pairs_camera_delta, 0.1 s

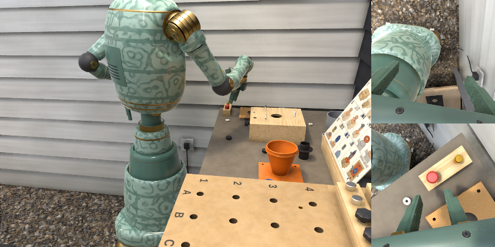R 253 -127 1762, -20 82 53, 56 -35 75, 38. L -273 -51 1854, 14 93 34, 55 -36 76, 110. Base. Camera 1395, -4 -92 -39

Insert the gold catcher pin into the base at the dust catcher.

R: position x=-5 y=-29 z=+49 rotation rx=+2.9 ry=+4.3 rz=+5.4 grip=+3 | L: position x=+0 y=+0 z=+0 | base forward=+0 left=+0 turn_left=+0.0
